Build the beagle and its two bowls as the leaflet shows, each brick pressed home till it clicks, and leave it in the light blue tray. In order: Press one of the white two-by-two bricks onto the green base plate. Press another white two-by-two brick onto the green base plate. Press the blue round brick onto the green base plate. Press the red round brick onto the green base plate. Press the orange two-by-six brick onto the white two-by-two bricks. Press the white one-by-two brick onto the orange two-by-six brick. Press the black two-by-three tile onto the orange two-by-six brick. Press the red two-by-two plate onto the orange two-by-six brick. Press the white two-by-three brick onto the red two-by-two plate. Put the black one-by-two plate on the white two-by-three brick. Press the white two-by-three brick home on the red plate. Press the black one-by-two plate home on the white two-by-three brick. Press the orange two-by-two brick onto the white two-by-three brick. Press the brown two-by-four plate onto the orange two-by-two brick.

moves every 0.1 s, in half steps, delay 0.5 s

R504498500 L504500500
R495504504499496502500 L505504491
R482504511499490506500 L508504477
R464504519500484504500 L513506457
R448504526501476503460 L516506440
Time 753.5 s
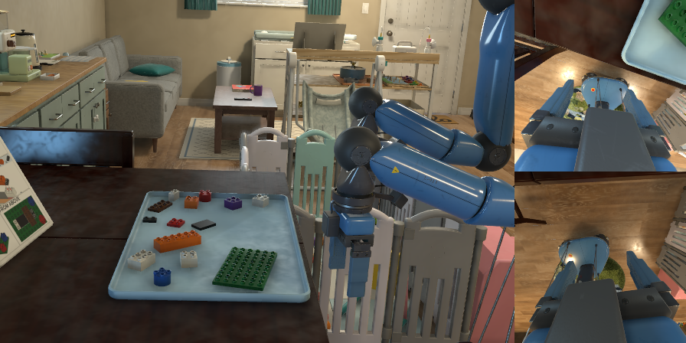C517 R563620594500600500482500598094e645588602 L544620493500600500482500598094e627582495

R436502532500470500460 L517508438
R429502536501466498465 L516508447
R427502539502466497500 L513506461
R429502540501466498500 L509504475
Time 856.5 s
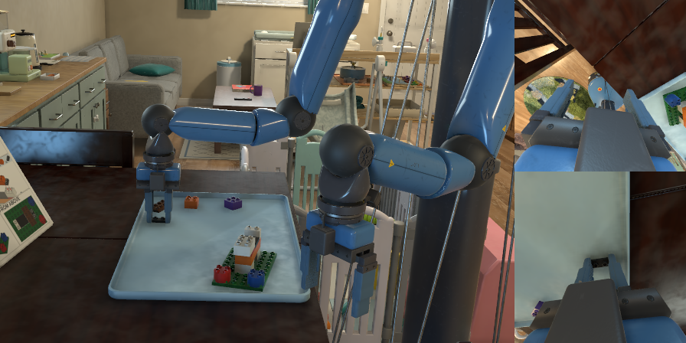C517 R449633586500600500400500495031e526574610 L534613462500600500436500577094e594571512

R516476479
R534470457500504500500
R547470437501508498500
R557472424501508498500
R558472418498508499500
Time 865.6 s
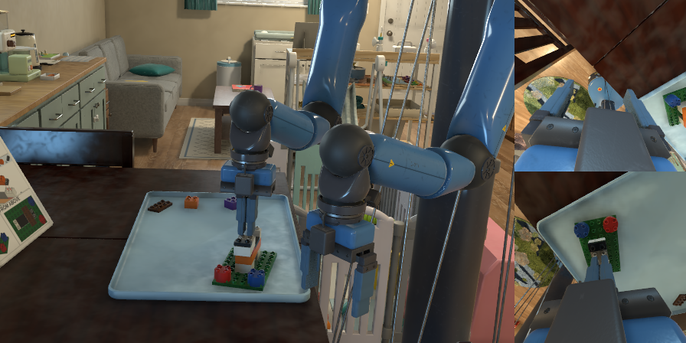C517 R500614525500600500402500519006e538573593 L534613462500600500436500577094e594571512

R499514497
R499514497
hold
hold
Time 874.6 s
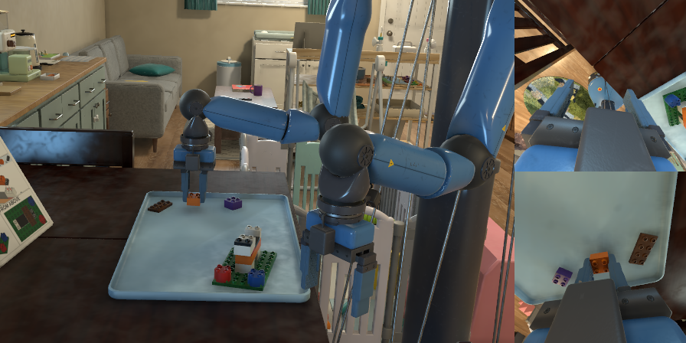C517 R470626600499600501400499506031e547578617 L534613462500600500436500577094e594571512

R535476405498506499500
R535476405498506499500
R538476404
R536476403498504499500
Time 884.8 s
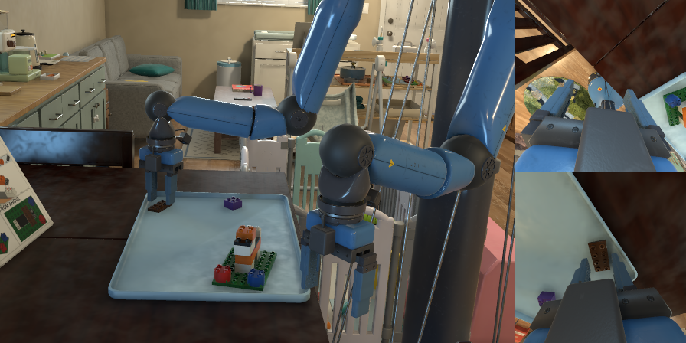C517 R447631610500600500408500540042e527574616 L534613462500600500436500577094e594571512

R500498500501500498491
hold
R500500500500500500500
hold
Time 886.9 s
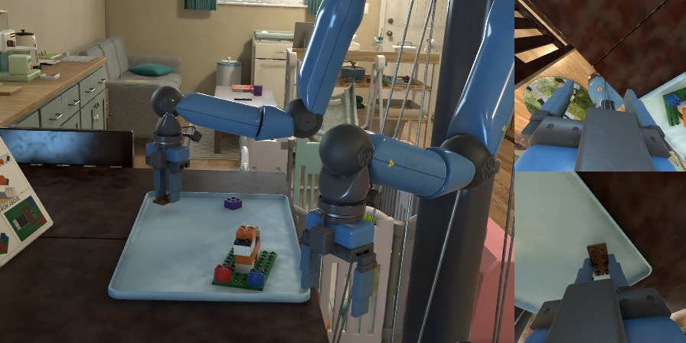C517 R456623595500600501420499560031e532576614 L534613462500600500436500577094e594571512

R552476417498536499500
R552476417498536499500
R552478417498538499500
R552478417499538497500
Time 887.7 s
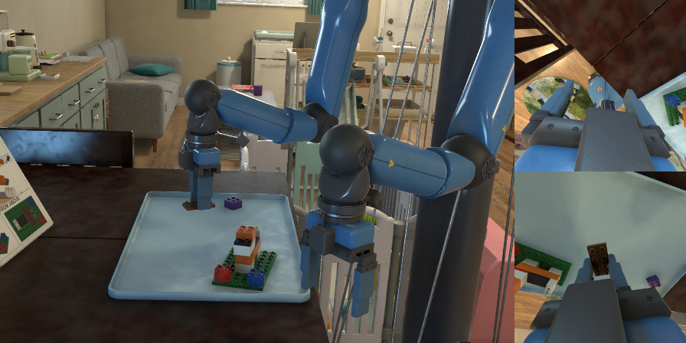C517 R479614559500600500465500594031e539576608 L534613462500600500436500577094e594571512

R550480420495536502500
R546484427496534500500
R536496440499528497500
R527508456505520496500
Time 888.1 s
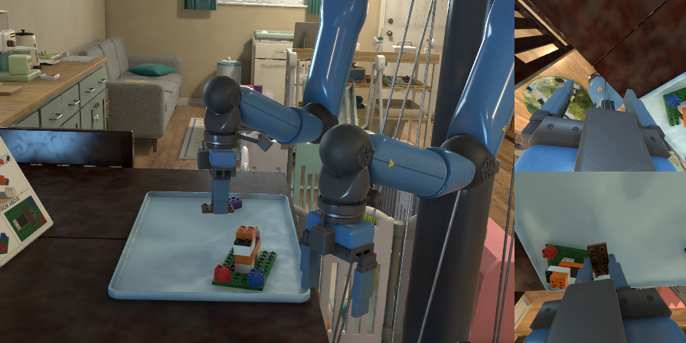C517 R489609543500600500489500599031e538575601 L534613462500600500436500577094e594571512

R516514477504510498500
R504516493
hold
R502502501
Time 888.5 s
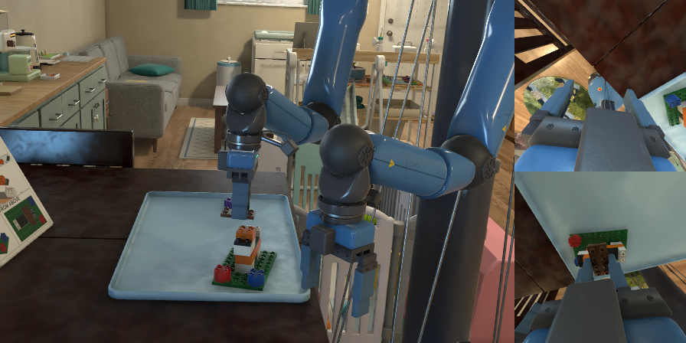C517 R499607526499600499516501599031e537573593 L534613462500600500436500577094e594571512

R502500501
hold
hold
hold
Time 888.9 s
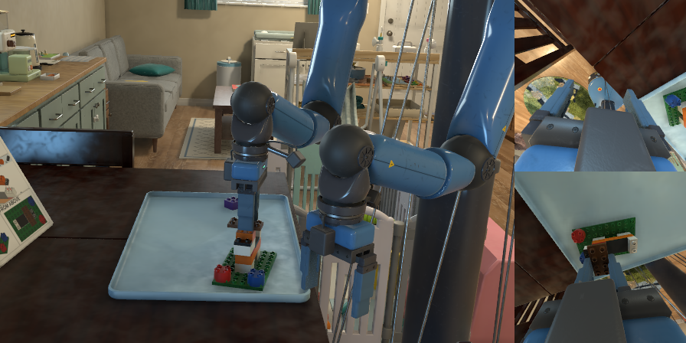C517 R500609524500600500519500598031e537573591 L534613462500600500436500577094e594571512

R501500498
R503502499
R502504501
R499506502
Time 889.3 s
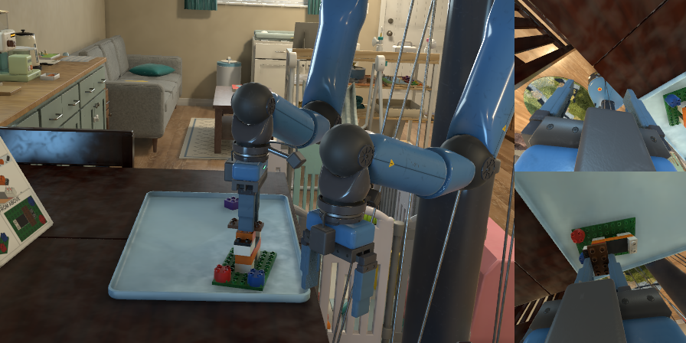C517 R500609524500600500519500598031e537573591 L534613462500600500436500577094e594571512

R500504500
R500504500500502500500
hold
hold
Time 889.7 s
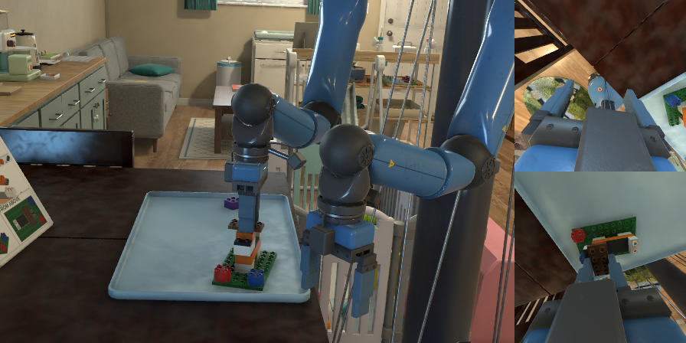C517 R501610524500600500519500598031e538573592 L534613462500600500436500577094e594571512

R500510500
R500514500
R500516500
R500516500
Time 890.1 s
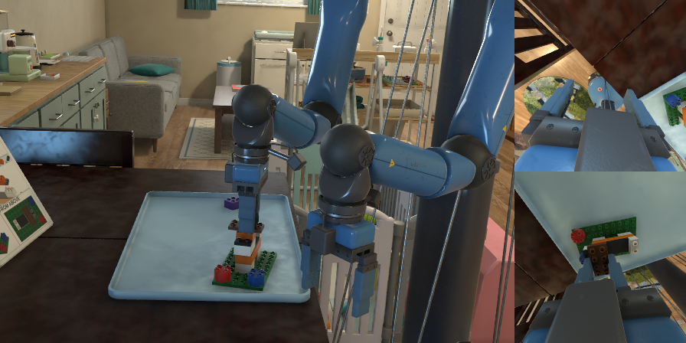C517 R501610524500600500519500598031e538573592 L534613462500600500436500577094e594571512

R499516502
hold
hold
R500510500
R500502500500500500514
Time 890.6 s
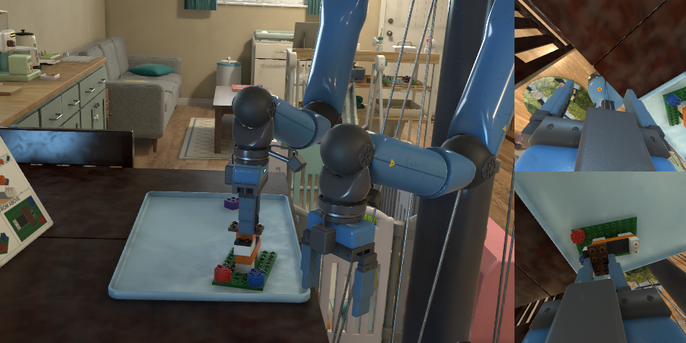C517 R501611524500600500519500598031e538573592 L534613462500600500436500577094e594571512

hold
hold
R500502500500500500500
hold
hold
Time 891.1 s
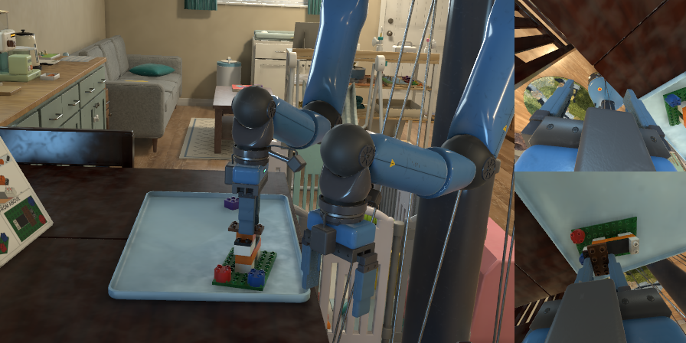C517 R501611524500600500519500598031e538573592 L534613462500600500436500577094e594571512

hold
hold
R502482504
R506466513497500501500
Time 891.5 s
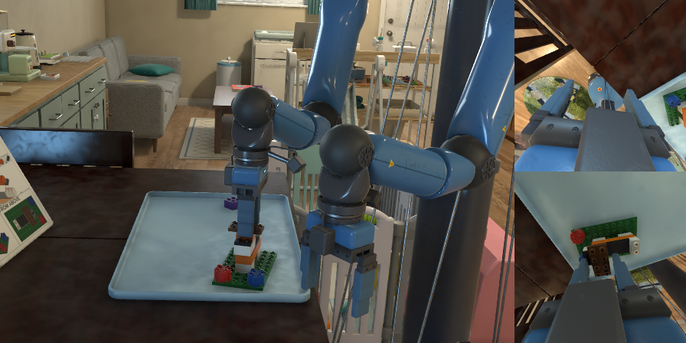C517 R501611524500600500519500598045e538573592 L534613462500600500436500577094e594571512

R522466538491500504500
R536476566486500508500
R547486587489500507500
R552496594494500503500
R552502591
R547504584500500500530
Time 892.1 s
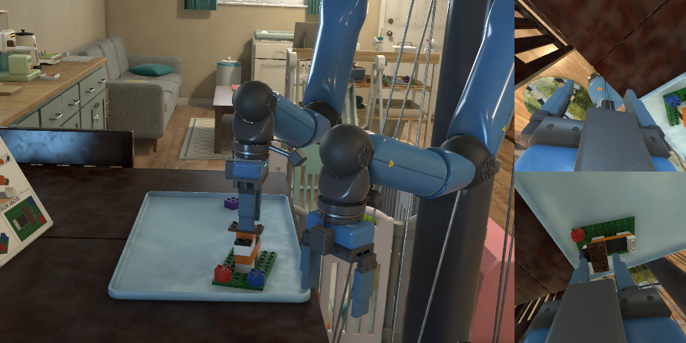C517 R503606528499600497519504598045e540574596 L534613462500600500436500577094e594571512

R539504568
R531504554503500499500
R520502537
R512502523503500499500
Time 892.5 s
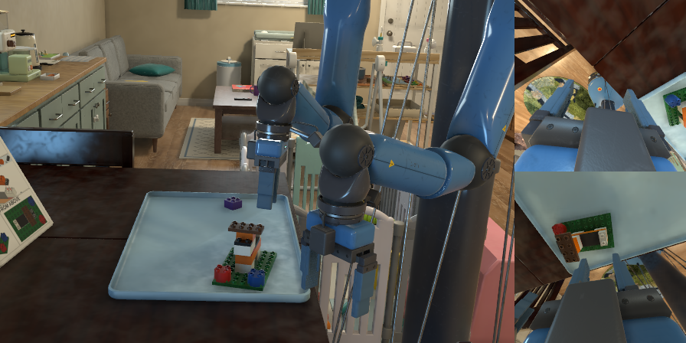C517 R512604545495599490519511598045e551578617 L534613462500600500436500577094e594571512

hold
R501500503
hold
hold
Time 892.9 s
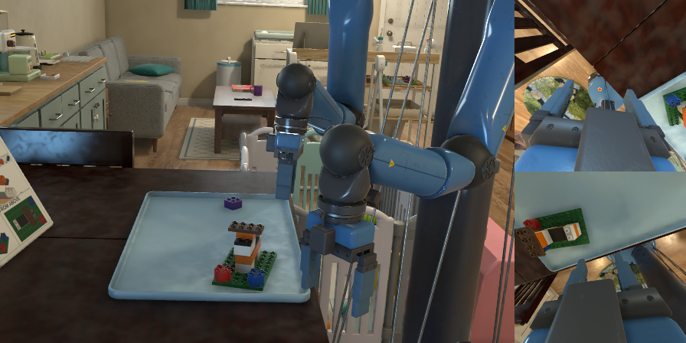C517 R520605559495599491519510598074e558577629 L534613462500600500436500577094e594571512

hold
hold
hold
hold
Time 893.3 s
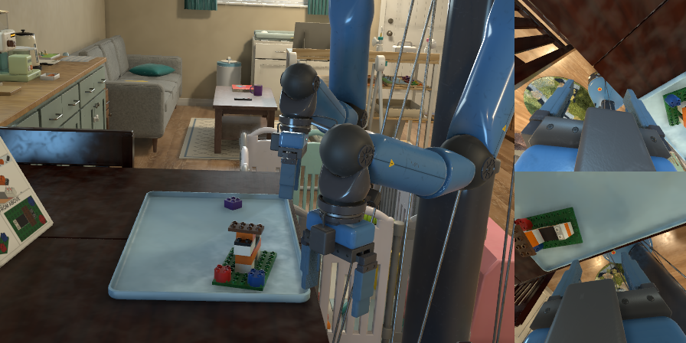C517 R521605561495600492519509598075e559577630 L534613462500600500436500577094e594571512

hold
hold
hold
hold
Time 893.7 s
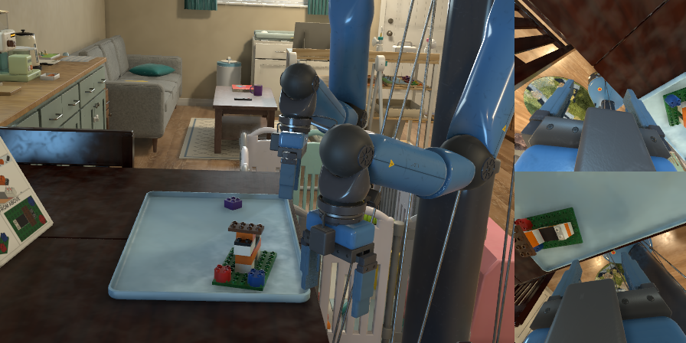C517 R521605561495600492519509598075e559577630 L534613462500600500436500577094e594571512

hold
hold
hold
hold
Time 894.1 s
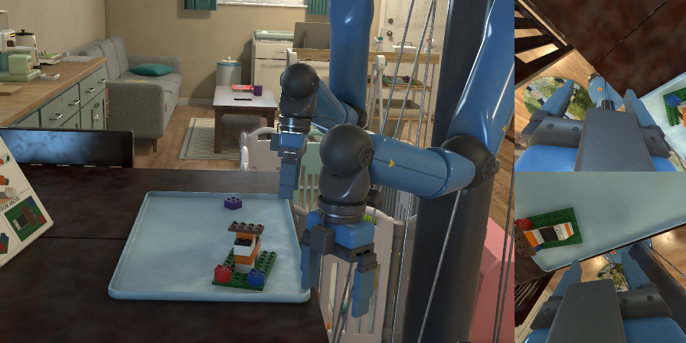C517 R521605560495600492519509598075e559577630 L534613462500600500436500577094e594571512

done
